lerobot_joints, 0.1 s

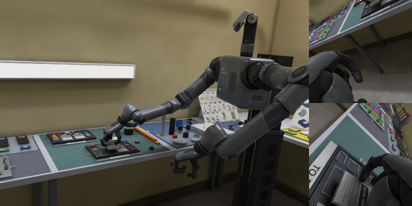R joints 37 15 -36 59 11 -49 26, 707 -133 41, 4 -13 -99, 97 22 1, 30, tips 16 15 110, 27 78 111, 6 45 63, -14 43 56. L joints 22 98 -70 108 -42 9 115, 439 339 100, 1 0 -100, -84 55 -1, 16, tips 17 -24 108, 26 -69 109, 6 -44 75, -13 -40 66. Torso joints 701. Base. Camera 765 1242 588, -20 -96 -21, -98 19 8
{"right_j1.pos": 36.6, "right_j2.pos": 15.1, "right_j3.pos": -36.5, "right_j4.pos": 59.4, "right_j5.pos": 10.8, "right_j6.pos": -49.5, "right_j7.pos": 25.6, "right_grip.pos": 31, "right_thumb_x.pos": 16.0, "right_thumb_y.pos": 15.2, "right_thumb_z.pos": 110.4, "right_index_x.pos": 26.8, "right_index_y.pos": 78.0, "right_index_z.pos": 111.3, "right_middle_x.pos": 5.6, "right_middle_y.pos": 45.2, "right_middle_z.pos": 63.3, "right_ring_x.pos": -13.5, "right_ring_y.pos": 42.6, "right_ring_z.pos": 56.3, "left_j1.pos": 22.3, "left_j2.pos": 97.7, "left_j3.pos": -69.7, "left_j4.pos": 107.9, "left_j5.pos": -41.6, "left_j6.pos": 8.5, "left_j7.pos": 114.8, "left_grip.pos": 17, "left_thumb_x.pos": 17.3, "left_thumb_y.pos": -23.6, "left_thumb_z.pos": 107.6, "left_index_x.pos": 26.0, "left_index_y.pos": -68.9, "left_index_z.pos": 109.1, "left_middle_x.pos": 5.6, "left_middle_y.pos": -43.9, "left_middle_z.pos": 74.8, "left_ring_x.pos": -13.1, "left_ring_y.pos": -40.0, "left_ring_z.pos": 66.3, "t1.pos": 701.3, "forward.pos": 0.0, "left.pos": 0.0, "turn_left.pos": 0.0}

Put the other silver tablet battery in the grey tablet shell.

{"right_j1.pos": 38.0, "right_j2.pos": 13.2, "right_j3.pos": -37.2, "right_j4.pos": 55.2, "right_j5.pos": 9.9, "right_j6.pos": -47.0, "right_j7.pos": 26.7, "right_grip.pos": 15, "right_thumb_x.pos": 18.2, "right_thumb_y.pos": 31.1, "right_thumb_z.pos": 106.4, "right_index_x.pos": 25.8, "right_index_y.pos": 62.9, "right_index_z.pos": 106.4, "right_middle_x.pos": 5.6, "right_middle_y.pos": 45.3, "right_middle_z.pos": 63.3, "right_ring_x.pos": -13.3, "right_ring_y.pos": 41.8, "right_ring_z.pos": 57.0, "left_j1.pos": 22.2, "left_j2.pos": 97.6, "left_j3.pos": -69.6, "left_j4.pos": 107.8, "left_j5.pos": -41.5, "left_j6.pos": 8.6, "left_j7.pos": 114.7, "left_grip.pos": 17, "left_thumb_x.pos": 17.4, "left_thumb_y.pos": -23.1, "left_thumb_z.pos": 107.6, "left_index_x.pos": 25.8, "left_index_y.pos": -69.4, "left_index_z.pos": 108.5, "left_middle_x.pos": 5.6, "left_middle_y.pos": -43.8, "left_middle_z.pos": 74.3, "left_ring_x.pos": -13.3, "left_ring_y.pos": -40.1, "left_ring_z.pos": 65.9, "t1.pos": 701.3, "forward.pos": 0.1, "left.pos": 0.0, "turn_left.pos": 0.0}
